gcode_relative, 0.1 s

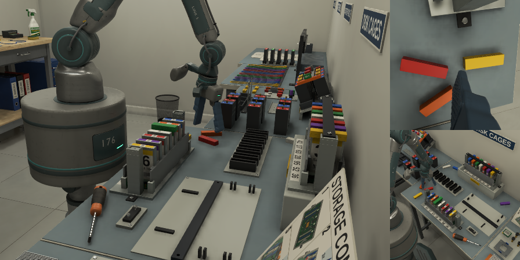R 359 233 922, -20 2 -98, -97 16 20, 83. Base. Camera 1017 -831 1343, -50 79 -34, 84 54 2

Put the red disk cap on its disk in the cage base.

G91 G1 X0.2 Y2.2 Z-5.2
